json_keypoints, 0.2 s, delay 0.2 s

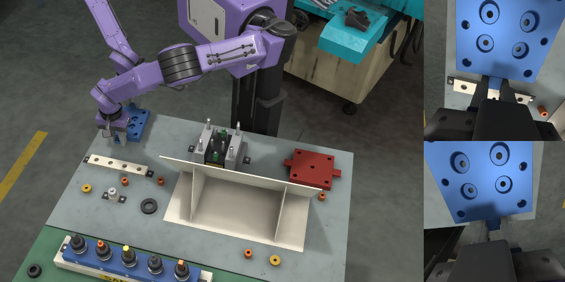R 356 -127 887, 0 0 -100, 70 -71 0, 24. L 476 -9 886, 0 0 -100, -70 71 0, 24. Base. Camera 757 919 1975, -37 -53 -77, -82 58 0
{"right": {"points": [356.1, -126.7, 1007.1, 340.7, -111.0, 887.1, 371.4, -142.3, 887.1]}, "left": {"points": [476.1, -8.8, 1006.1, 460.9, 7.0, 886.1, 491.7, -24.1, 886.0]}, "base": [0.0, 0.0, 0.000]}

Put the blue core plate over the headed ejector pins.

{"right": {"points": [322.2, -110.2, 1069.8, 313.7, -105.1, 949.8, 331.9, -114.1, 949.9]}, "left": {"points": [396.3, 40.8, 1068.4, 387.7, 45.4, 948.4, 405.7, 36.7, 948.5]}, "base": [-0.1, 0.0, 0.000]}
